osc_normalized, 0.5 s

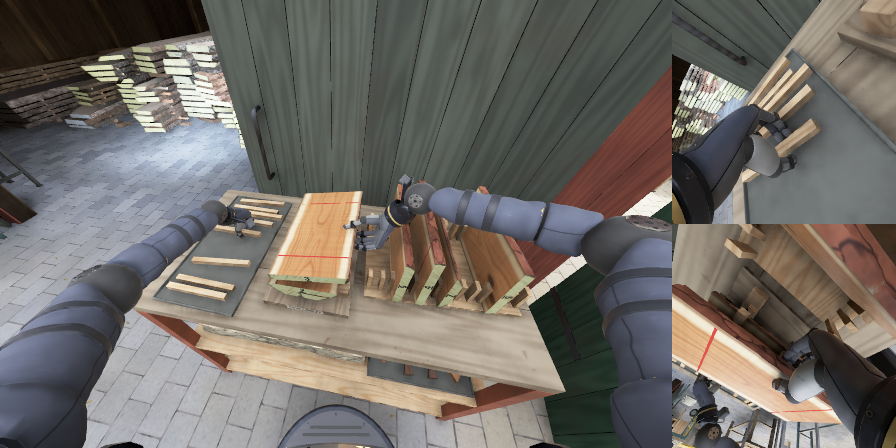R 577 -40 1020, 14 95 -28, 0 -28 -96, 17, tips 14 26 124, 21 58 126, 6 58 126, -12 58 123, -27 57 110. L 722 353 864, 4 17 -99, -98 21 0, 28, tips 15 -25 124, 24 -69 125, 6 -68 125, -10 -40 66, -21 -39 60. Base. Head 0 45. Camera 132 1 1497, 71 0 -71, 0 -100 0

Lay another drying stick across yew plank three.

[0.000, 0.010, -0.033, -0.021, 0.020, -0.002, 1.00, -0.046, -0.306, 0.169, 0.008, 0.197, 0.110, 0.010, 0.106, 0.059, -0.007, 0.051, 0.026, -0.020, 0.065, 0.020, 0.004, -0.006, 0.002, 0.000, 0.000, 0.000, 0.60, -0.001, -0.032, 0.000, 0.000, 0.025, 0.000, 0.000, 0.032, 0.000, 0.000, 0.000, 0.000, 0.000, 0.000, 0.000, 0.000, 0.000, 0.000, 0.000, 0.000]
